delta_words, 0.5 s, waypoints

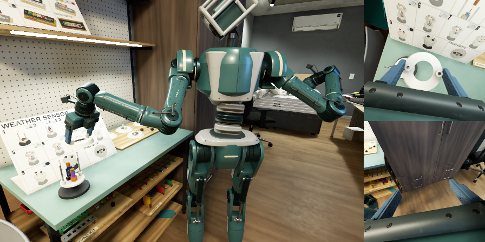R 700 162 1170, -52 53 67, 68 -22 70, 110. L -412 294 691, -41 88 22, 46 -1 89, 83. Base. Camera 504, 0 31 95, 100 -1 0

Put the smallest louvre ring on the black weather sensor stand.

R right 0 L left 17 down 21 near 63 tipaway 3 cw 1 tipleft 5 close 10 B500500500
